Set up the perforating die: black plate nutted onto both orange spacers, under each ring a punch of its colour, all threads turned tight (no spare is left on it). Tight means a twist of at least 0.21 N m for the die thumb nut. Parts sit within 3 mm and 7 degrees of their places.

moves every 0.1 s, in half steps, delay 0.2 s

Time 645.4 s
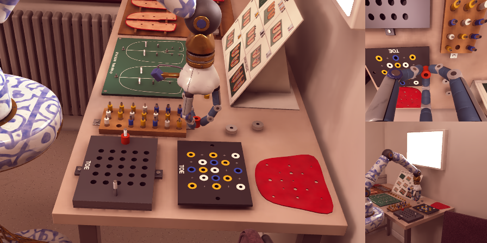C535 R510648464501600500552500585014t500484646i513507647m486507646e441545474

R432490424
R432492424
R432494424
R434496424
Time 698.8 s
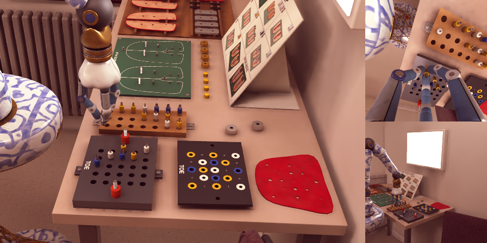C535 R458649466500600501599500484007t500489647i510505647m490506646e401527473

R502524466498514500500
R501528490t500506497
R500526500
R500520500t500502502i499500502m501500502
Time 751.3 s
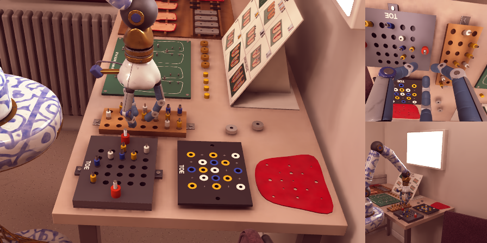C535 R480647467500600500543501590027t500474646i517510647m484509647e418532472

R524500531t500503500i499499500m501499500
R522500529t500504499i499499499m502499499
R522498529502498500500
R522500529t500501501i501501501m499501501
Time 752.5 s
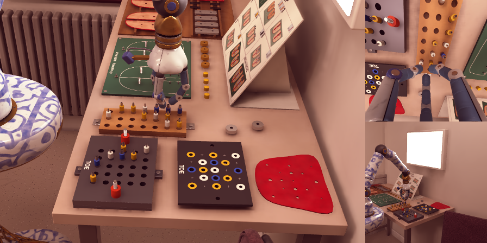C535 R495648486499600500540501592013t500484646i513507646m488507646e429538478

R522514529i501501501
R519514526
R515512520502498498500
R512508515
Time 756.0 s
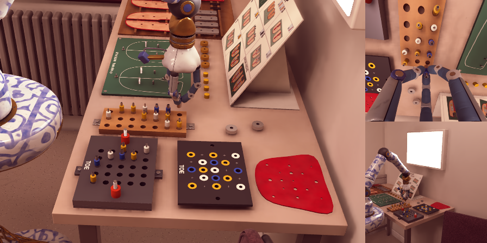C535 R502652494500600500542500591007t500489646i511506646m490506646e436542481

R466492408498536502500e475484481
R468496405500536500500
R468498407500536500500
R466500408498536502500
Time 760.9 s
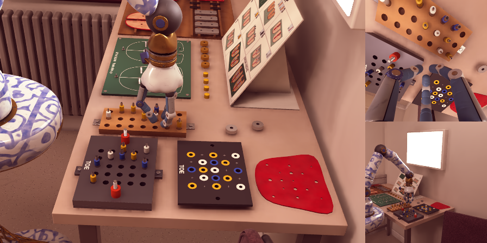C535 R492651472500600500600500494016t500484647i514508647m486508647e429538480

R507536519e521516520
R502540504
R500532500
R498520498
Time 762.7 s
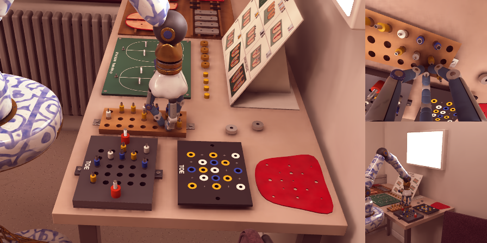C535 R495662482500600500598500478010t500488647i512506647m489507647e436543487

R500462500t500508495i488493493m511493493
R498436496i489494494
R492442471500498500500m510494494
R489462443500494500500
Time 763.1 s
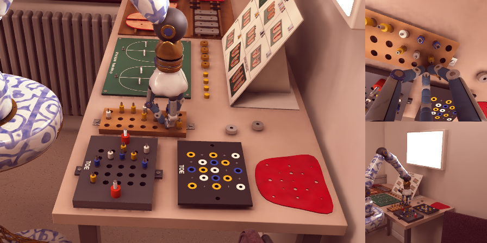C535 R495659482500600500598500478007t500489646i511506646m490506646e434542486

R484478423500492502500
R481488414500492502500
R480494410500492500500
R480496408498492500500
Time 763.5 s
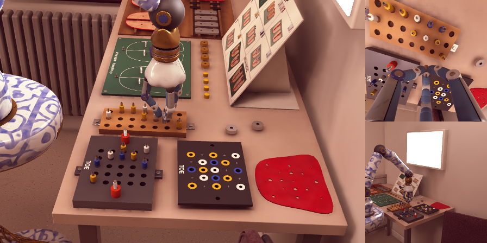C535 R493649472500600500598500481007t500489646i510506646m490506646e428537481

R480498410498492500500
R480500410500492500500
R480502410500492500500
R481504412498492500500
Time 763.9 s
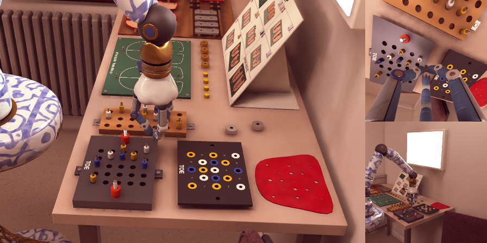C535 R488649452500600500599500488007t500489646i510506646m490506646e427536473

R484510421498492500500
R486516437500494500500
R491524465
R498528488
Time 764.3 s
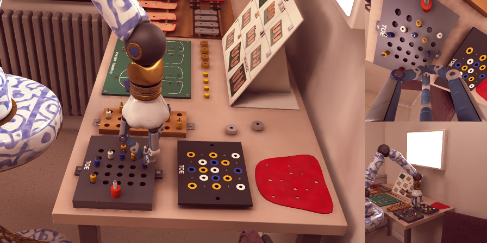C535 R484650434500600500600500494007t500489646i510506646m490506646e428537466

R500526500498500500500
R500520502
R500510502
R500506502
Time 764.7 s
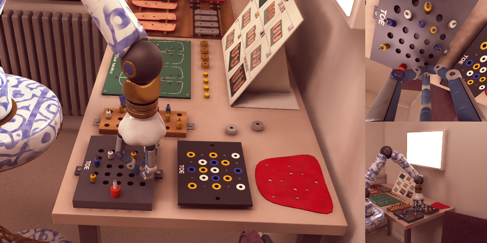C535 R483655429499600500600501495007t500489646i510506646m490506646e432539463

hold
hold
hold
R500502500
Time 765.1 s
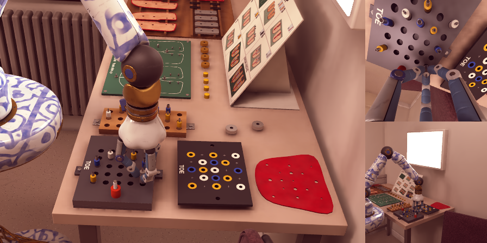C535 R483657429500600500600500495007t500489646i510506646m490506646e433540463

R500504500
R498506500
R498510500
R500512500
R500510500
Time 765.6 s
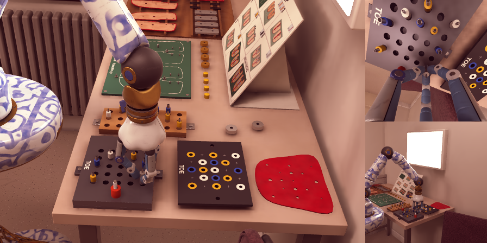C535 R483658429500600500600500495007t500489646i510506646m490506646e433540463

R500510500
R500510500
R500508500
hold
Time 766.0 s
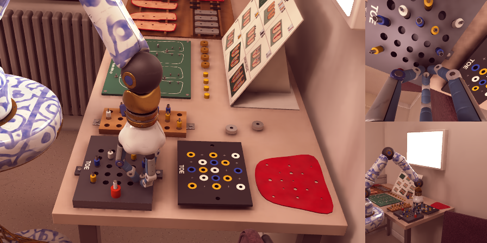C535 R483661429500600500600501495007t500489646i510506646m490506646e434541462

hold
hold
Rt500504498i495497497m506498497
Rt500501500i499500500m501500500
Rt500499500i501500500m499500500
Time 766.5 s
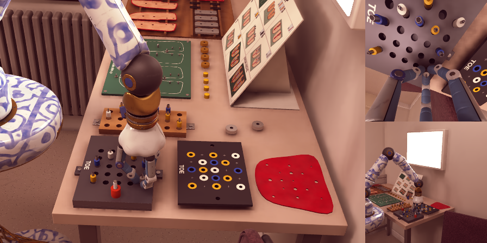C535 R483662429500600500600500495007t500489646i510506646m490506646e435542462

Rt500498500i501501500m499500500
Rt500498500i502501500m498501500
Rt500498500
hold
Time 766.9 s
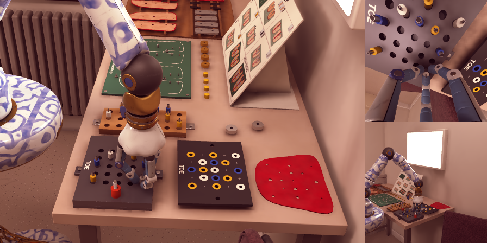C535 R483661429500600500600500495012t500486646i512507646m488507647e435542462

hold
R500486500m499501500
R500460500
R504450516t500499500
R516458544i501501500
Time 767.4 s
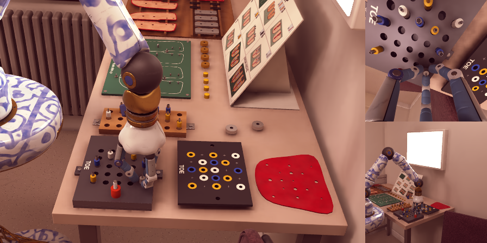C535 R483659429499600500600501495014t500485646i513507647m487507647e434541462

R525474569
R531484583
R532490589
R534494590
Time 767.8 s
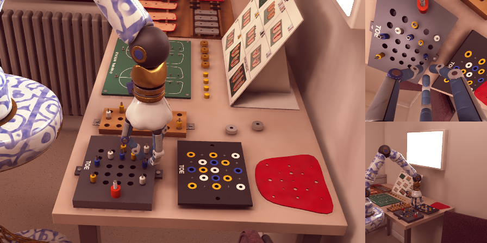C535 R487652440500600500600500495016t500484646i514508647m486508647e430538467

R534498588
R532500591e511508541
R532502591
R532504591
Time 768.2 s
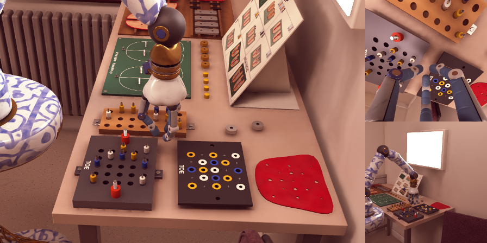C535 R494650459500600500600500495016t500484646i514508647m486508647e431538474

R531508583
R525512571
R518522548
R509536521
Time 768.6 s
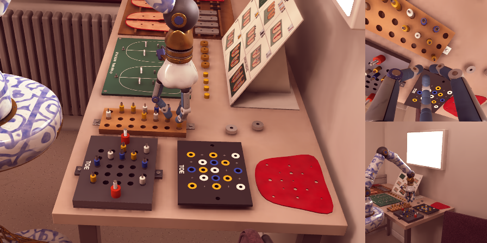C535 R501652478499600500600501495016t500484646i514508647m486508647e434541483

R501540504
R500532498
R500522498
R500512500
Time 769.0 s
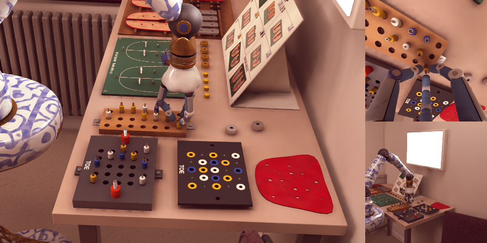C535 R502659482499600500600501495016t500484646i514508647m486508647e439545486

R498506500
hold
hold
hold
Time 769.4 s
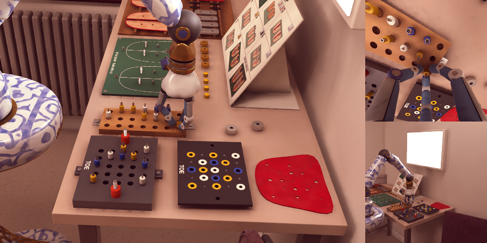C535 R502662482500600500600500495016t500484646i514508647m486508647e440546486

R500500500t500505500i496497500m505497500
R500502498
Ri495497500
Rt500501500i499500499m501499499
R500498500t500503498i495498497m506497497
R500492500t500506496i491495494m510494494
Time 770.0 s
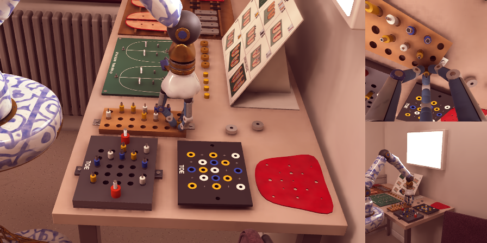C535 R502662482500600500600500495010t500488647i512506647m489506647e440546486

R500462500t500509496i488493494m512493493
R496436497500498500500t500508496i489494494
R480442472500494500500
R464462442500492500500
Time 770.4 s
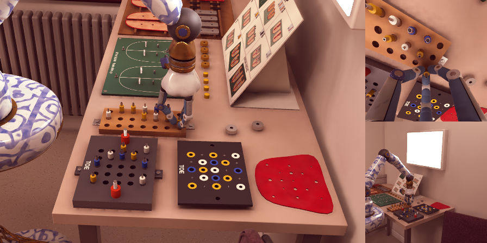C535 R503659482500600500600500495007t500489646i511506646m490506647e439545486

R454480421500490500500
R449488414500488500500
R446494412500488500500
R446496410500488502500
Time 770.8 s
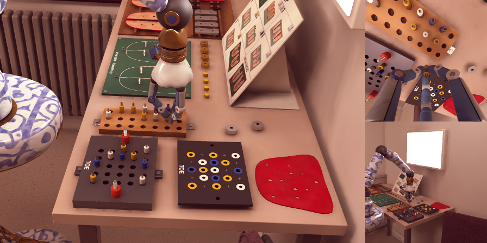C535 R496649471500600500600500500007t500489646i511506646m490506647e430538480

R446498410498488502500
R446500410498488500500
R444502410498488500500
R447506414500488500500
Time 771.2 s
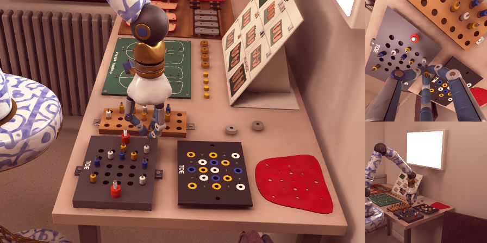C535 R484649452500600500600500510007t500489646i511506646m490506647e424534472

R454512425500488502500
R464516438498490502500
R479522464498494500500
R493528489
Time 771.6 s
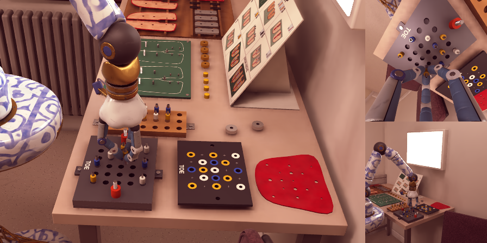C535 R473650434500600501598500519007t500489646i511506646m490506647e420533465

R500526500
R500518500
R500512500
hold
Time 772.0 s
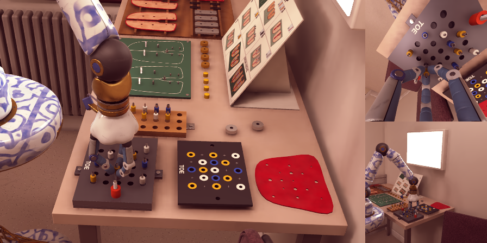C535 R470655430500600500598500522007t500489646i511506646m490506647e423535462

R500502502
hold
R500500500
hold
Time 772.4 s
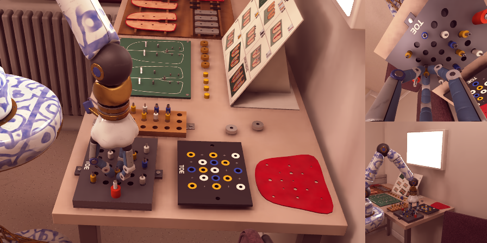C535 R470657430500600500598500521007t500489646i511506646m490505647e424535462

hold
R500500500
R500502498
R500506498i490493494m512494493
R500508500
R500510500
R500512500
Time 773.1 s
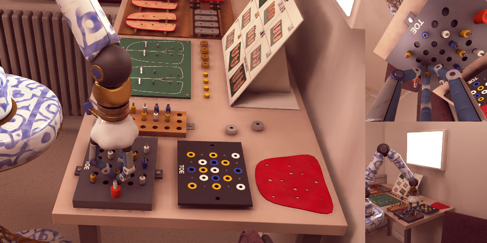C535 R470658429500600500598500521007t500489646i511506646m490506646e424535462

R500512500
R500510500t500506497i492495495m510495495
R500506500
hold
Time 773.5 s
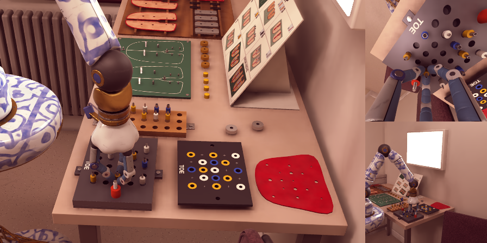C535 R470660429500600500598500521007t500489646i511505646m490506646e426536461

R500500500
R500500500
hold
Rt500503499i496497498m505498498
Rt500499500i499500500m500500501
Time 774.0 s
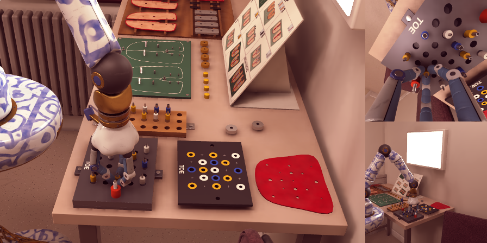C535 R470661429500600500598500521007t500489646i511506646m490506647e427537461

Ri501500500m499500500
Rt500498500i501501500m499501500
Rt500498500i502501500m498501499
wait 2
Rt500499500m498501500
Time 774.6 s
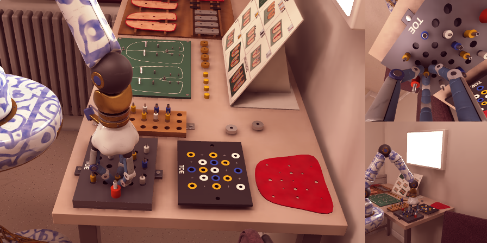C535 R470661429500600500598500521012t500486646i513507646m488507647e427537461

R500486500t500499500
R500460500t500499500i500501500
R504450518500498500500t500499500
R512460549500494500500
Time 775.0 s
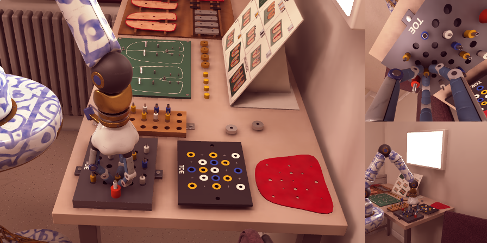C535 R470660429500600500598500521015t500485646i514507647m487508647e426536461

R520476574500490502500
R522486590500490502500
R522492596500490500500e495496539
R525494598500490500500
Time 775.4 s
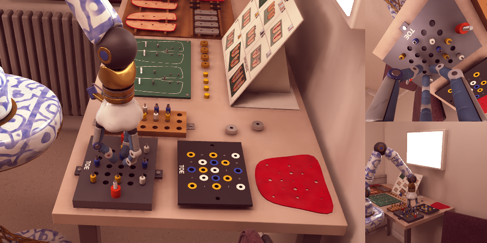C535 R472652438500600500597500525016t500484646i513508647m486508647e420533466

R525496598502490500500
R525498598502490500500
R525500598502490500500
R525502598500490500500
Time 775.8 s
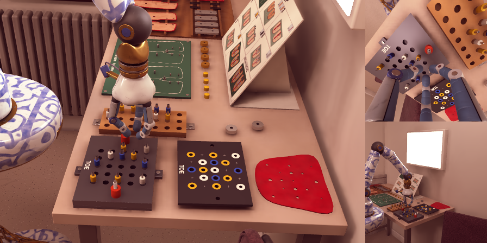C535 R478650459500600499595500532016t500484646i514508647m486508647e419532474

R524502596500490500500
R522504596502490500500
R522508590502490500500
R520512576502490500500
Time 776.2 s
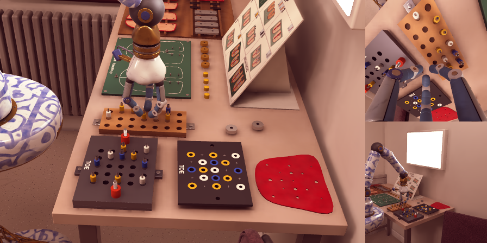C535 R483651480500600499592501539016t500484646i514508647m486508647e422534480

R513522553502492500500
R505536524
R501540504
R500532498
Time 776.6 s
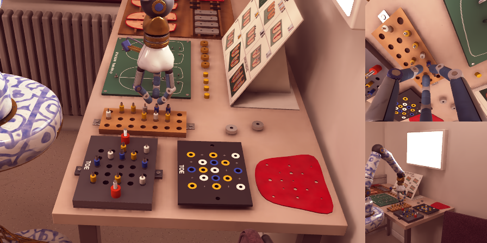C535 R487654497499600500589501545016t500484646i514508647m486508647e427537487

R500520498
R500510500
R500506500
hold
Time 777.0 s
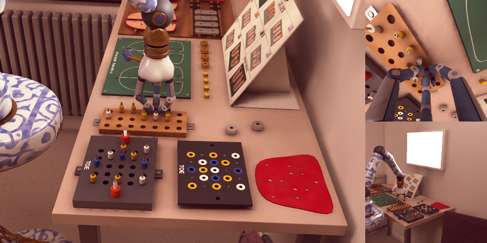C535 R487661497499600500589501546016t500484646i514508647m486508647e431540488

hold
hold
R502502500t500504500i496497500m505498500
R504502499
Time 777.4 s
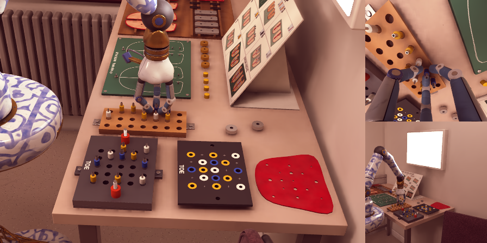C535 R487662497500600500589500546016t500484646i514508647m486508647e431540488

Rt500504500i496497500m505497500
Rt500505500i499500499m501499499
R500498498t500502499i496498498m504497498
R500494498t500505497i491496495m508495495
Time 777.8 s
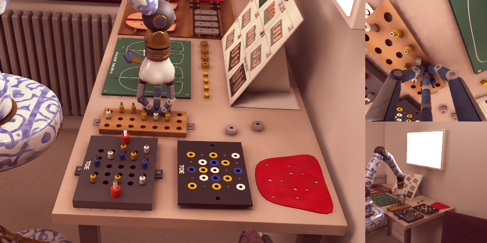C535 R488662497500600500589500546010t500487647i511506647m489507647e432541488

R500482500t500507496i487493493m513493493
R500468500t500508496
R500456500i489494494
R497450494
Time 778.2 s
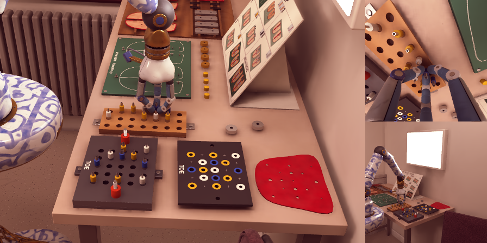C535 R488660497500600500589500546008t500488646i510506646m489506647e431540488

R490456467500502500500
R482466436500506500500
R474476411500508500500
R471486399500508500500
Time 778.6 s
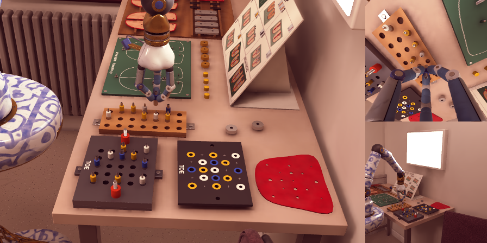C535 R487651494500600500589500545007t500488646i510505646m490506647e425536485

R470492395500508500500
R470496395498508500500
R470498395498508502500
R470500395498508502500
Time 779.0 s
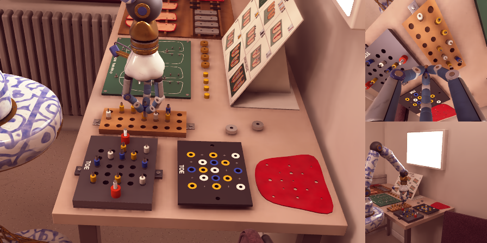C535 R481647474501600501592499540007t500488646i510505646m490506647e418532477

R470504395498508500500
R471508399498508500500
R475514413500508500500
R481522430500508500500
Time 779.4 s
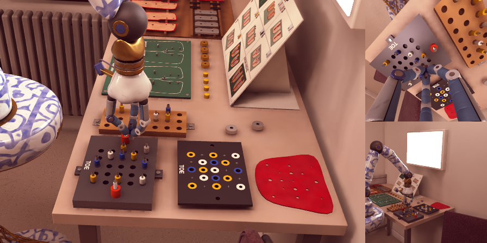C535 R474647451500600500594500534007t500488646i510505646m490506647e416531470

R489528459
R496532486
R500528500
R500520502498500500500
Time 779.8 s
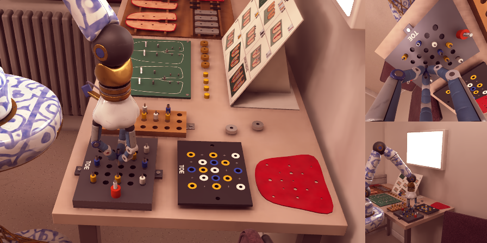C535 R470652436500600501595500530007t500488646i510505646m490506647e419533465

R500512500
R500508500
hold
hold
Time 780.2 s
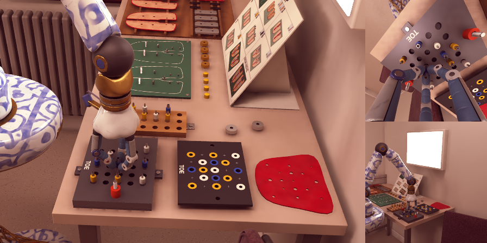C535 R470657436500600500595500530007t500488646i510505646m490506647e422534464

hold
R500502500t500508496i490494495m512495494e505502507
R502506500
R502508502
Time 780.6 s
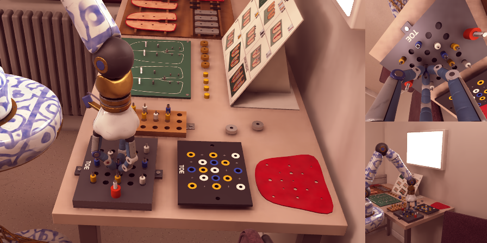C535 R470657436500600500595500530007t500488646i510505646m490506647e423534464

R500510500
R500510500
R500510500
R500510500
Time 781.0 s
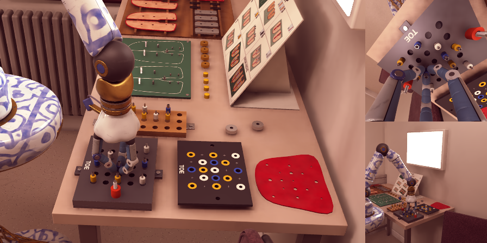C535 R470659436500600500595500530007t500489646i510505647m490506647e425535465

R500512500
R500508500
hold
R500500500
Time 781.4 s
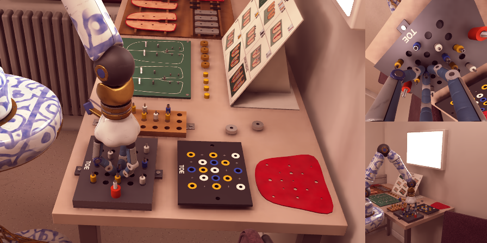C535 R470661436500600500595500530007t500489646i510505647m490506647e426536465

hold
hold
hold
hold
hold
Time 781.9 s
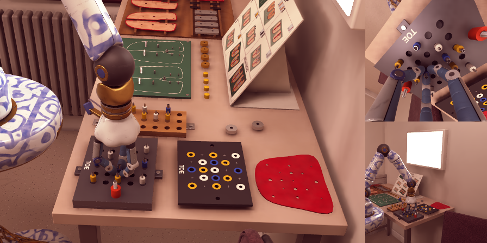C535 R470661436500600500595500530007t500489646i510505647m490506647e426536465

Rt500504498i494497497m506497497
Rt500501500i499500500m501500500
Rt500499500i501500500m499500500
Rt500498500i501501500m499501500
Rt500498500i502501500m498501500
Rt500498500i502501500
Rt500498500m498501500
Rt500499500i502501500
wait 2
R500488500
